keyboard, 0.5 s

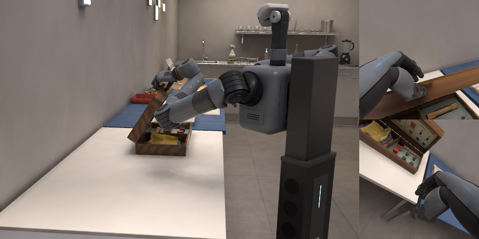R 331 394 2202, -1 100 0, -98 -1 20, 35, tips 17 21 124, 26 73 125, 6 72 125, -13 40 67. L -83 283 2028, -18 78 59, 95 29 -9, 21, tips 17 -28 124, 25 -65 125, 6 -66 125, -13 -40 67. Base. Camera 1415, 0 21 98, 100 -1 0

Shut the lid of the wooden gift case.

L> d27 f15 s3 k1 q1 j4 z2 thumb -1 0 0
